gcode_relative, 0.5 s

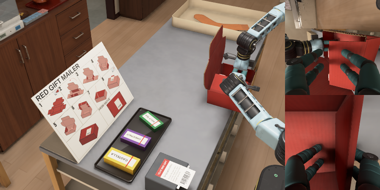R 469 -98 861, 1 -10 -100, 3 -99 10, 42, tips 19 -30 131, 19 28 131, -19 28 131, -19 -28 131. L 444 92 978, 3 -85 -52, -2 52 -85, 38, tips 18 26 131, 19 -28 131, -19 -28 131, -19 26 131. Base. Camera 311 1176 1764, 37 -67 -64, -88 -47 -1

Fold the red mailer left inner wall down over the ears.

T1 G91 G1 X-0.4 Y-0.1 Z0.2 A0.0 B0.0 C0.0 S46.6
T1 M100 (thumb) 0.1 2.5 0.2
T1 M100 (ring) 0.0 -1.0 -0.7
T2 G91 G1 X-1.4 Y18.5 Z-37.4 A17.0 B0.8 C-0.3 S40.2
T2 M100 (thumb) 1.2 0.6 -0.4
T2 M100 (ring) 0.0 0.8 -1.0
